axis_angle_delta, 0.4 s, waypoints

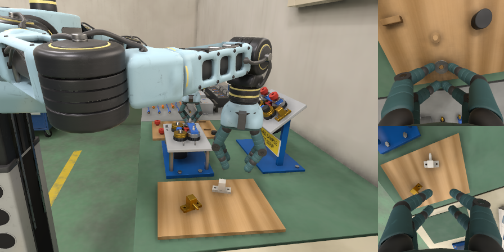R 497 -289 136, 1 1 -100, 94 -35 0, 31, tips 19 -23 131, 19 24 131, -19 23 131, -19 -23 131. L 499 329 25, 0 0 -100, -98 20 0, 20, tips 19 19 130, 19 -18 130, -19 -8 126, -19 8 126. Base. Camera 308 -759 392, 16 93 -34, 99 -16 3

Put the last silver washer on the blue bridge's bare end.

right position: 0.0 0.0 0.1; gripper: 3.0; thumb: 0.0 -0.1 0.0; index: 0.0 0.0 0.1; middle: 0.0 0.0 0.0; ring: 0.0 0.0 0.0
left position: -0.5 -4.2 5.4; rotation: 0.01 -0.01 -1.00 16.8; gripper: 0.5; thumb: 0.0 -1.1 -0.3; index: 0.0 1.5 -0.6; middle: 0.0 0.4 -0.1; ring: 0.0 -0.5 -0.1
base: 0.0 0.0 0.0
